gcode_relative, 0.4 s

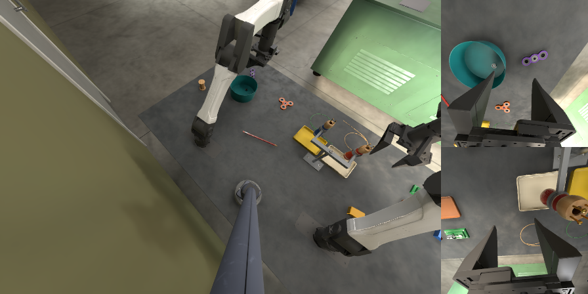R 398 -293 121, -7 -1 -100, 1 100 -1, 75. L 500 364 125, 2 4 -100, 100 -1 2, 75. Camera -115 39 622, 30 26 -92, 65 -76 0

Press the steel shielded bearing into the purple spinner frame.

T2 G91 G1 X-3.5 Y-0.4 Z-2.1 A0.0 B0.8 C0.0 S75.0
